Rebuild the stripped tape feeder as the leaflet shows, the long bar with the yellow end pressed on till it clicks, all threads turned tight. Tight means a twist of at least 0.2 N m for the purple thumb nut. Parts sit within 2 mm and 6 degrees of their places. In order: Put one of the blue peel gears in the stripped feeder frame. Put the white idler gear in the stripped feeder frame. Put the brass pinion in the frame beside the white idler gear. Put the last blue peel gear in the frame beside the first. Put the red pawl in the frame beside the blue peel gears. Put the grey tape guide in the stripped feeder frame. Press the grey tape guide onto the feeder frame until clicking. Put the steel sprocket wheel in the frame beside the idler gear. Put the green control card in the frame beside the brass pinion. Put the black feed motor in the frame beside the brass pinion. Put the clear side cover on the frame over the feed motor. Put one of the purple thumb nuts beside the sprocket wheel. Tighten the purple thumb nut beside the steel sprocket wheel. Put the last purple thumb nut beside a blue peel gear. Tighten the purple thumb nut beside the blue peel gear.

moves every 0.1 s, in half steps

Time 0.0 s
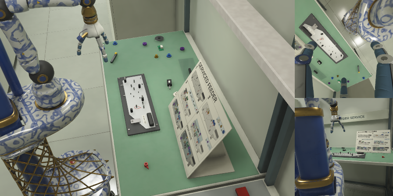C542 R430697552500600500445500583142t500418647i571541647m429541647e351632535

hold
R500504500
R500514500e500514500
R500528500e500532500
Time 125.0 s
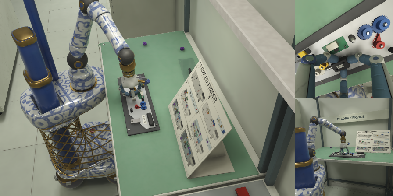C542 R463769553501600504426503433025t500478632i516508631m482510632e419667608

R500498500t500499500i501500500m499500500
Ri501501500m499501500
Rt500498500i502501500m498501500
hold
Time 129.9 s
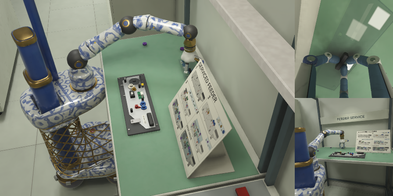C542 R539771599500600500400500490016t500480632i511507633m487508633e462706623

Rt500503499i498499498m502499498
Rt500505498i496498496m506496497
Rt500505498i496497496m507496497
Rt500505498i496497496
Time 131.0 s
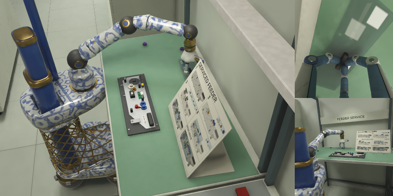C542 R540770599500600500400500490010t500482632i508506631m492507631e462706622

R488466494t500505497i499496498m501496498
R475454485
R448452470500498500500
R424458457e449434521
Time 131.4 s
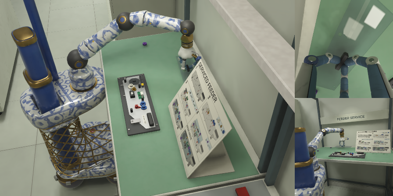C542 R536763597500600500401500490010t500482632i508506631m492506631e457698623

R408468447498498501500
R400474443498496501500
R396480441i500495499
R395484439499496503500
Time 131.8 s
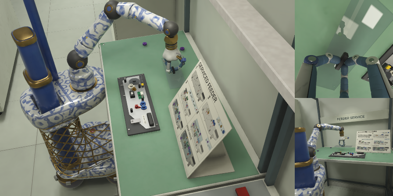C542 R515757585501600500401501488010t500482632i508506631m492506631e443683625

R395486439499496503500
R395484439498496501500
R393486440498496501500
R393488440499496503500
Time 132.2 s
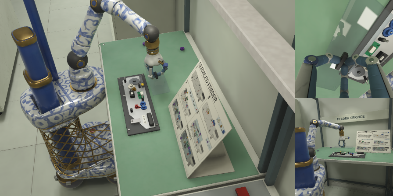C542 R490754571501600500401501484010t500482632i509506632m492506631e428672621

R398492440499496503500
R403496443
R417506453499498503500
R438516463t500506497m500496499
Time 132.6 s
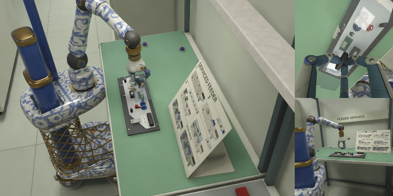C542 R469753560501600501402501482010t500482632i509506632m492506631e414665614

R465522478
R486520490498500501500
R496512498
R500504500
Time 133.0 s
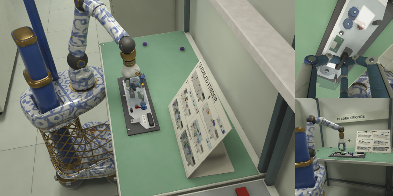C542 R464758557500600500402500482010t500482632i509506632m492506631e413665613

hold
R501500502
hold
R500500500
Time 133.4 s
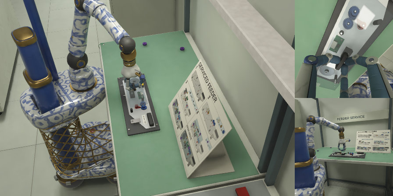C542 R464758557500600500402500482010t500482632i509506632m492506631e413665613

hold
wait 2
R499502498498502504500
R499506498497504507500
R499508498497504507500
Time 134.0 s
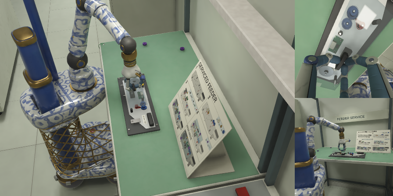C542 R464759557497600499401497483010t500482632i509506632m492506631e416666614

R499506498
R500506500
R500508500
R500508500
